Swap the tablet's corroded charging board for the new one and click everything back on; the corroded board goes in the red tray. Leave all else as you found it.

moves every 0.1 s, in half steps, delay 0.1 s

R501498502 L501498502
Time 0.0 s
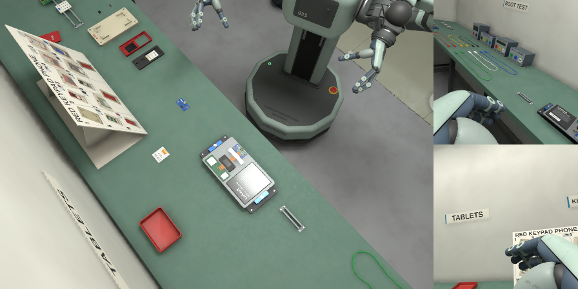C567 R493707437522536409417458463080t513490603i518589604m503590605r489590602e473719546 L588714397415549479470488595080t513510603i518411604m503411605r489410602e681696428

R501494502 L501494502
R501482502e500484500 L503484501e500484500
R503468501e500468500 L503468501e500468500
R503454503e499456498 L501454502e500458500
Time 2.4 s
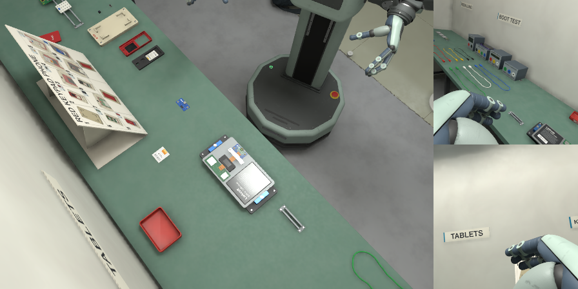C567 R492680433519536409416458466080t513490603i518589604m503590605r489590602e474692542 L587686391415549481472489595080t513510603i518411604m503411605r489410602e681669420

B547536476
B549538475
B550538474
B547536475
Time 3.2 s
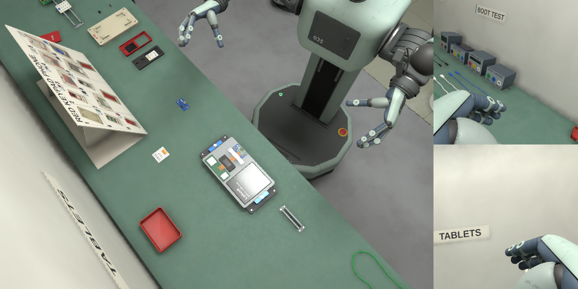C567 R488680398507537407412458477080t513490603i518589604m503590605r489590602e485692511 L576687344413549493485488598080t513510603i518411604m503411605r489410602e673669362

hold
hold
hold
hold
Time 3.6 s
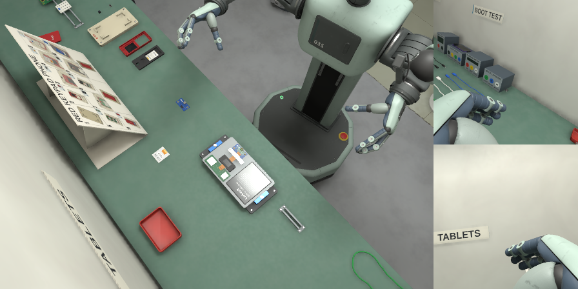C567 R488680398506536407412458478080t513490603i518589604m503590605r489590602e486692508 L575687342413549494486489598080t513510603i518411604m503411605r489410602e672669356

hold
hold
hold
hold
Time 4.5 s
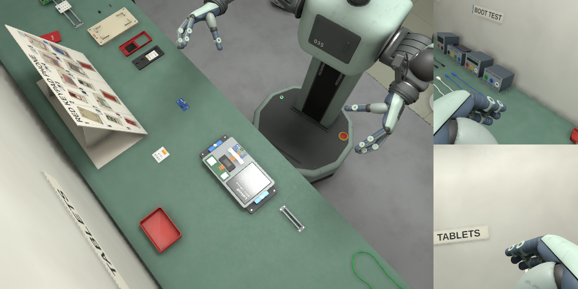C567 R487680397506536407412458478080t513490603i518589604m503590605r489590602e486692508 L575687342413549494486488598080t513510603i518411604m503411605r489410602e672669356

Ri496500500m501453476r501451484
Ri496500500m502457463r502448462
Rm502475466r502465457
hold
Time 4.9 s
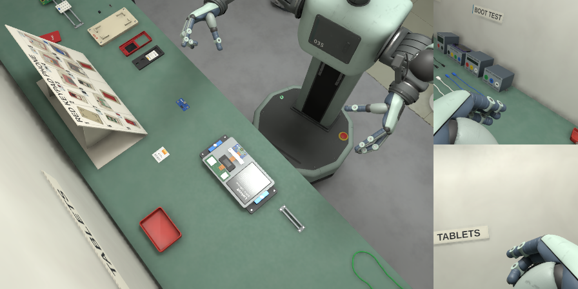C567 R487680397506536407412458478065t513490603i514589604m504545585r490545589e486692508 L575687342413549494486488598080t513510603i518411604m503411605r489410602e672669356

Rm500498493r500500486
Rm500499495r500500494
R498502497t500502501i500497501
R489510483503500501500t500505501i500494501
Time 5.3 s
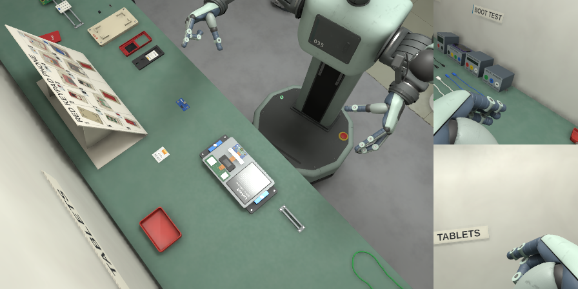C567 R487680397506536407412458478060t513489603i513588604m505537565r491534557e486692508 L575687342413549494486488598080t513510603i518411604m503411605r489410602e672669356

R481522467504498499500t500508500i500491497
R478536452507496500500t500510496i500490492
R483550444512496500500t500510493i500492489
R506566443519494500500t500507494i500493487
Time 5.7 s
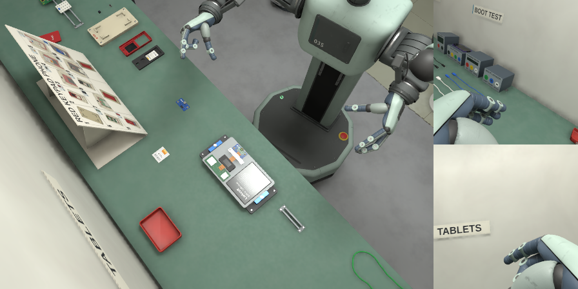C567 R483685390507539408412459475048t512496603i513576604m505536562r491533556e485691505 L575687342413549494486488598080t513510603i518411604m503411605r489410602e672669356

R527576446524492501500i500492492
R539580450529490500500i501491496
R544580454531490499500t498495491i501490499
R549582461532490498500t499499488i501489500
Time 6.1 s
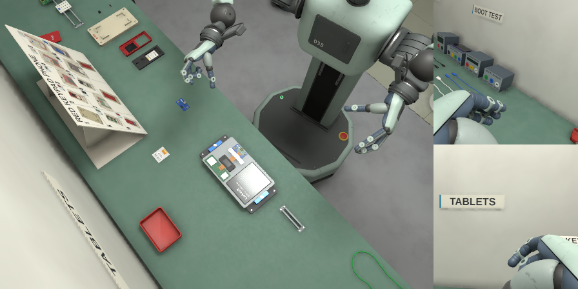C567 R487701378512554417414464464031t514508605i513567591m505536562r491533556e482684493 L575687342413549494486488598080t513510603i518411604m503411605r489410602e672669356

R550584467535488499500t500505491i501493500
R551584472536488500500t500508494i500495500e500474419
R549586473535488499500t501510496i501497500
R541586464531488499500t501510498i500497500
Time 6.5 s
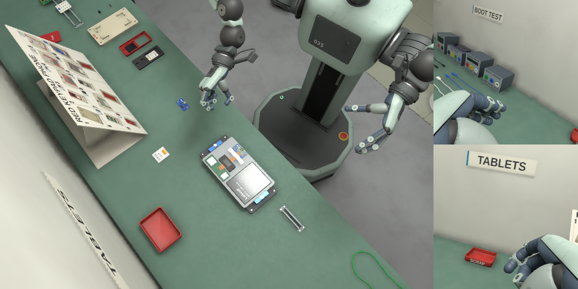C567 R498720371519573434418476449024t513510592i514557591m505536562r491533556e482677476 L575687342413549494486488598080t513510603i518411604m503411605r489410602e672669356

R531586456529490500500t501510499
R525584455526492500500t501507500
R523578459522492500500t500505498i501491496m500500499r500501499
R516570470517494501500t500498500i500499500m500501500r500501500
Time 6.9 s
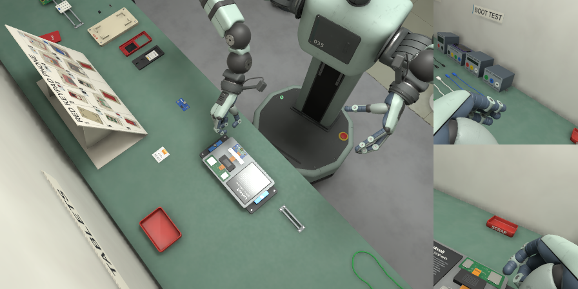C567 R505737364523584451421487440013t514520590i515554592m505536562r491533556e484676456 L575687342413549494486488598080t513510603i518411604m503411605r489410602e672669356

R511560481514494500500t500500501i500501500m500500501
R505548492509496499500t500502500i499502501m500500501
R502534499504498499500t501511497i502492496m500500498r500500498
R501516502t500501500i500501501m500500499r500499500e497516492
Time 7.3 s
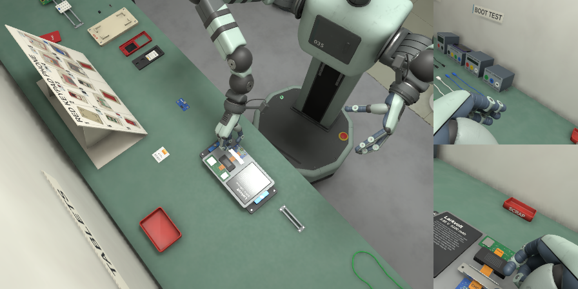C567 R509753358526590464424495435010t514522591i515553591m505536563r491534555e485680446 L575687341413549494486488598080t513510603i518411604m503411605r489410602e672669356

Rt500500501m500500501
Rm500500501
Rm500500501
hold
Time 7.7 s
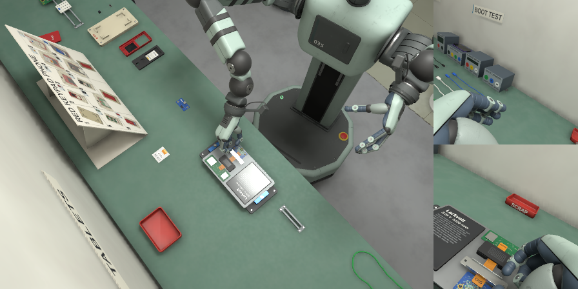C567 R509755358526590465425496434007t514525590i515553592m505536562r491533555e485682445 L575687342413549494486488598080t513510603i518411604m503411605r489410602e672669356

hold
R499496503
hold
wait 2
R499504491
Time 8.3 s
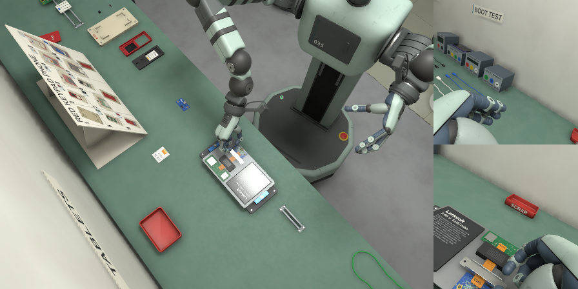C567 R509755358526590465425496434007t514525591i515554592m505536562r491533555e485681445 L575687342413549494486488598080t513510603i518411604m503411605r489410602e672669356

R498508482500498500500
R500506486
hold
R501498502
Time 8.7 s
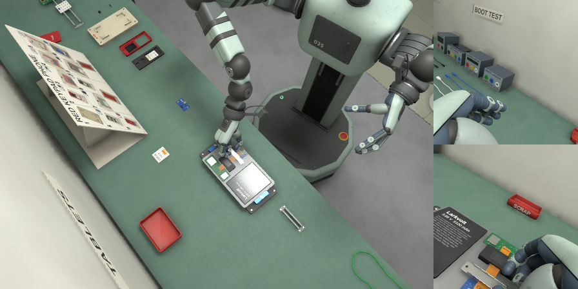C567 R508756355526590465425496434007t514525591i515554592m505536562r491533555e485682443 L575687341413549494486488598080t513510603i518411604m503411605r489410602e672669356

hold
hold
R501502502
R501506502
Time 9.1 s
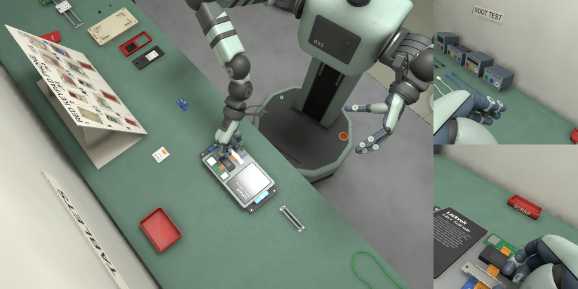C567 R508756355526590465425496434007t514525591i515554592m505536562r491533555e486682443 L575687342413549494486488598080t513510603i518411604m503411605r489410602e672669356

R501508502
R499508503
R499508503
R499508503
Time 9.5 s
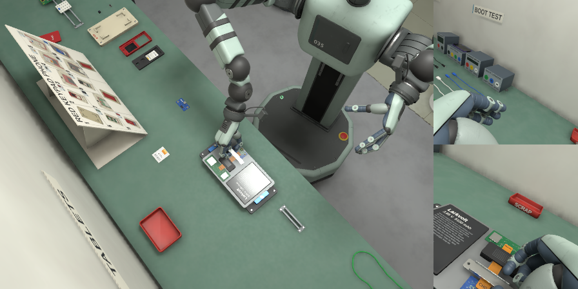C567 R508758355526590465425496434007t514525591i515554592m505536562r491533555e485683443 L575687342413549494486488598080t513510603i518411604m503411605r489410602e672669356

hold
R501500502
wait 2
Rt500502500i500498500
Rt500505500i500495500
R501500502
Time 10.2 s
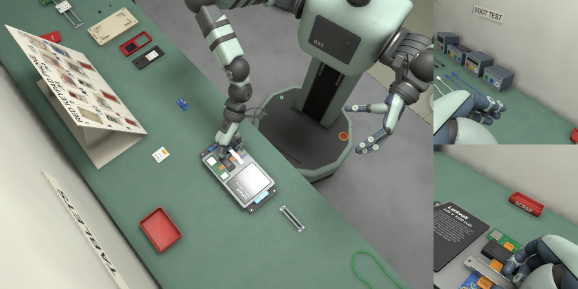C567 R508759355526590465425496434007t514525591i515554592m505536562r491533555e485684442 L575687342413549494486488598080t513510603i518411604m503411605r489410602e672669356

Ri500495500
Rt500498499i500499499
Rt501506496i502492495m500500499r500501499
Rt502512492i503486491m500500497r500500498
Rt501511494i502488493r500500497
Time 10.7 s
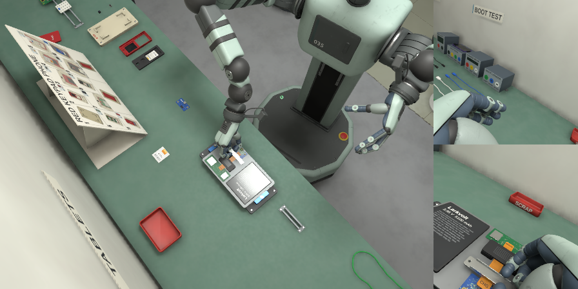C567 R508759355526590465425496434002t515528590i515550592m505536562r491534555e485684442 L575687342413549494486488598080t513510603i518411604m503411605r489410602e672669356

Rt501512494i502487493m500500497
Rm500500497r500500498
Rt500513493i498486491r500500498
Rt501514493m500500497r500500498
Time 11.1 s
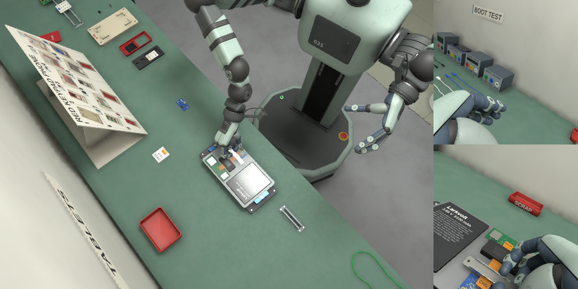C567 R508759355526590465425496434002t515528590i517549592m505537558r491534552e485684442 L575687342413549494486488598080t513510603i518411604m503411605r489410602e672669356

Rt502514492i501485490r500501498
Rt503515492i503485490m500500498r500501498
hold
Rt503516491i502484489m500501498r500501498
hold
Rt504517490i504483488
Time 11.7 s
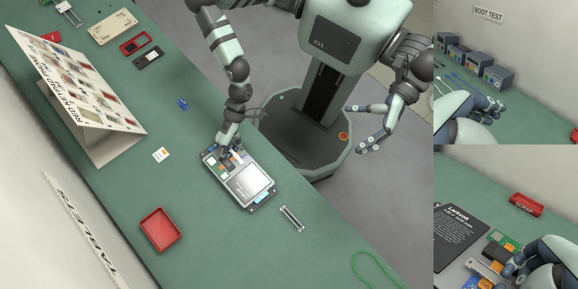C567 R509759354526590465425496434002t513528590i515550592m505537555r491535549e485684442 L575687341413549494486488598080t513510603i518411604m503411605r489410602e672669356

R501500504
R501498504t503518489i503482487r500501499
hold
R501496504t504519488i504481486m500500499
hold
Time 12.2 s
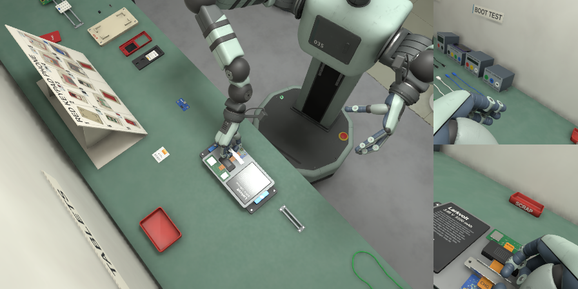C567 R508759355526590465425496434002t514528590i516550592m505538554r491536547e485684442 L575687341413549494486488598080t513510603i518411604m503411605r489410602e672669356

R501494504
hold
R501492504
R501490504
hold
R499488503
R499486503
hold
R501484504
R501482504
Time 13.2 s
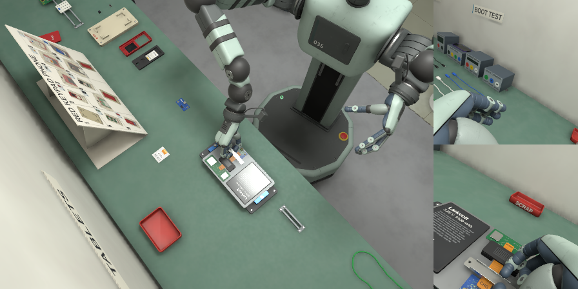C567 R508759355526590466425497434002t514529591i515549593m505538553r491536547e486683442 L575687341413549494486488598080t513510603i518411604m503411605r489410602e672669356

R501482504
R498492501t503515490i503484489r500500499
R499494498t503511493i502488492m500501499
Rt503508495i502490494
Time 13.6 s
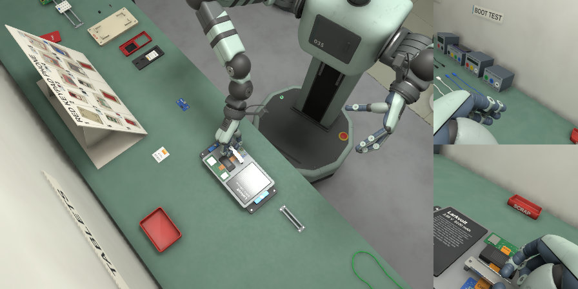C567 R508756355526590465425496434002t514529591i515549592m505538553r491536547e486682443 L575687342413549494486488598080t513510603i518411604m503411605r489410602e672669356

hold
hold
R499494503
R498488504
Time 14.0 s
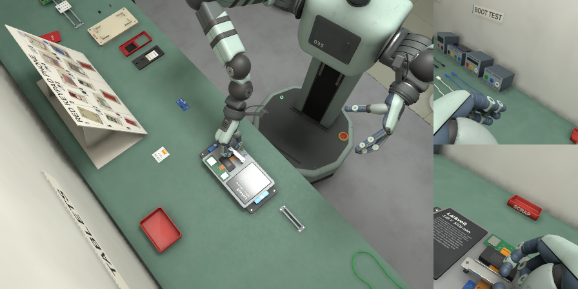C567 R509756355526590465425496434003t515528590i517549592m505539552r491536546e486682443 L575687342413549494486488598080t513510603i518411604m503411605r489410602e672669356

R491478508
R479472516
R458476530498500501500
R436486544496500501500e470516575
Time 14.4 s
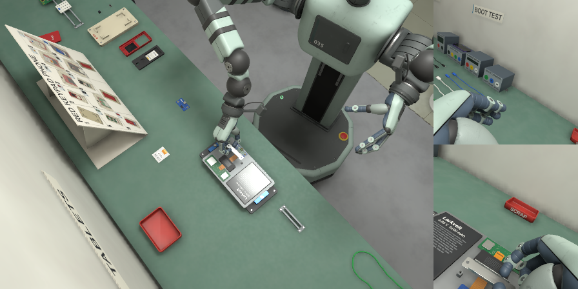C567 R506752356526590465425496434003t515528590i517549592m505539552r491536546e485680446 L575687341413549494486488598080t513510603i518411604m503411605r489410602e672669356

R420494552e467526588
R411502558e474528588
R415512556500502500500e482530579
R425526549
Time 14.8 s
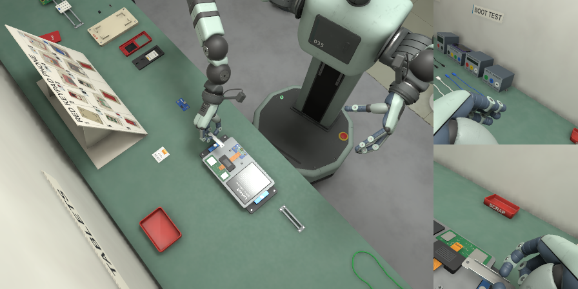C567 R490750366526589463425494434003t515528590i517549592m505539552r491536546e479684464 L575687342413549494486488598080t513510603i518411604m503411605r489410602e672669356

R448540534503502501500
R468550521503500498500
R488546510502500499500
R496538505
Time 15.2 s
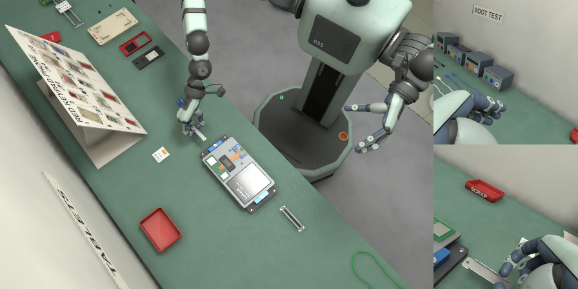C567 R478758374526590464425496434003t515528590i517549592m505539552r491536546e477690473 L575687342413549494486488598080t513510603i518411604m503411605r489410602e672669356

R501520502
hold
hold
hold
hold
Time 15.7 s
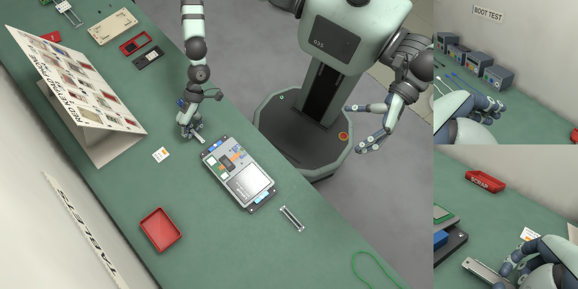C567 R477764374526590464425496435003t515528590i517549592m505539552r491536546e477692473 L575687342413549494486488598080t513510603i518411604m503411605r489410602e672669356

R503498501
hold
R503498501
hold
Rt504509495m500499501
hold
R501500502503500501500t503507497i499493496
R500504500510500501500t501506497i499494496
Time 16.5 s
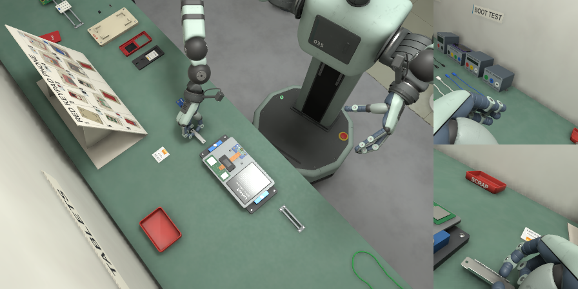C567 R477763374526590464425496435003t516528590i517549592m505538552r491536546e477692472 L575687342413549494486488598080t513510603i518411604m503411605r489410602e672669356

R502506499510500501500t500504498i500495497
R502506499t499504498i500497498r500500501
R501508502
R501508504t499503498i500498499m500500501
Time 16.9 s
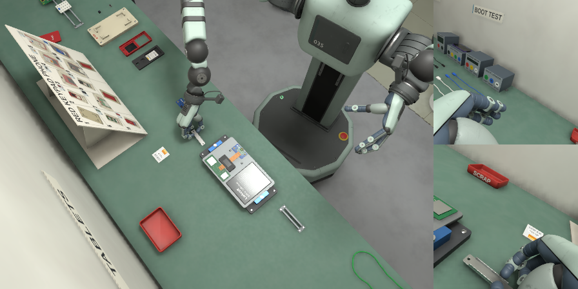C567 R477765374525592469425499434003t517527591i516548592m505538553r491536546e477691469 L575687342413549494486488598080t513510603i518411604m503411605r489410602e672669356

R502508503r500499502
R501510502m500500502
R501510502
R501498502t499505498i500497499
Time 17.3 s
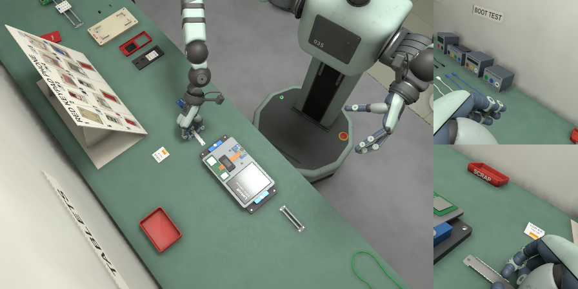C567 R477766374525592469425498434003t517527590i515549591m505537554r491535548e477692469 L575687342413549494486488598080t513510603i518411604m503411605r489410602e672669356

Rt499505499
Rm500500499r500500499
hold
hold
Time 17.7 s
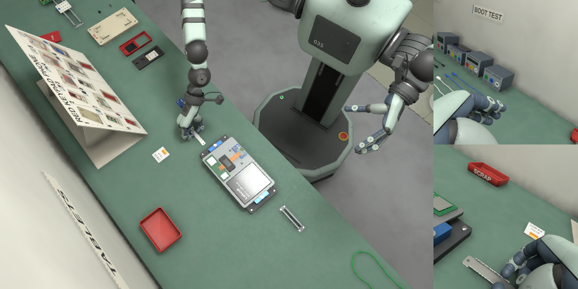C567 R477766374525592469425499434003t516527590i515549591m505537555r491535549e477692469 L575687342413549494486488598080t513510603i518411604m503411605r489410602e672669356

hold
Rt500503499i501498499
Rt500501500i500499500
Rt500499500i500501500
hold
Rt500498500i500502500
Rt500498500
R501498502t500495500i499505500
Rt499492501i499508500m500499504r500499503
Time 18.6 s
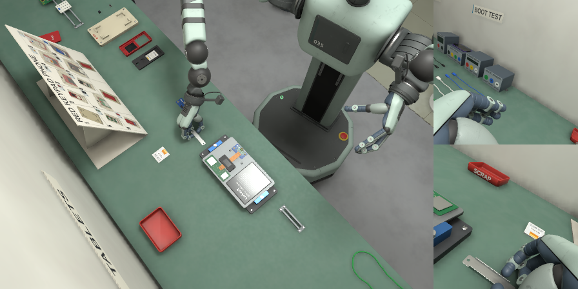C567 R477766374525592469425499434006t516526590i515551591m505537554r491535548e477692469 L575687342413549494486488598080t513510603i518411604m503411605r489410602e672669356

Rt498490501i498510500m500499506r500499505
Rt498494501m500499506
Rt498496500m500500505r500499505
Rt498498499i500502500
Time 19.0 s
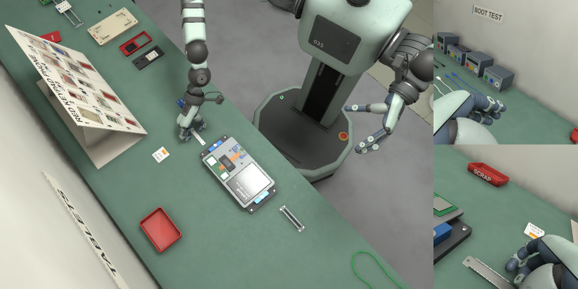C567 R477766374525592469425499434018t515517591i514561592m505536560r491534552e477692469 L575687342413549494486488598080t513510603i518411604m503411605r489410602e672669356

hold
hold
R501490502
R501470502501500502500
R507450496500500507500t500501500
